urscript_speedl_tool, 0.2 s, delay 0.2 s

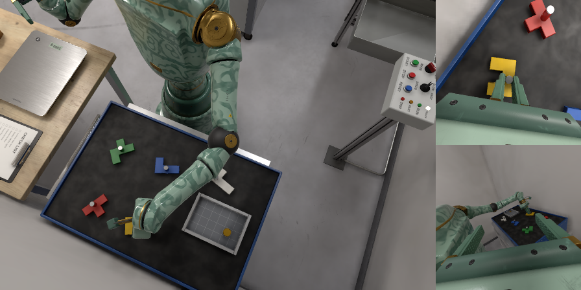R -485 680 638, 60 7 -79, -80 4 -60, 110. L -253 973 69, -38 92 1, 1 -1 100, 15. Base. Camera 1963, 0 95 32, 100 0 0

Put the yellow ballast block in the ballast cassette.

speedl(in_tool([0.000, 0.000, 0.000, 0.00, 0.00, 0.00]), a=5) # right
rq_move(0) # right
speedl(in_tool([0.021, -0.007, -0.162, 0.22, -0.01, -0.46]), a=5) # left
rq_move(255) # left
set_base([0.000, 0.000, 0.00])
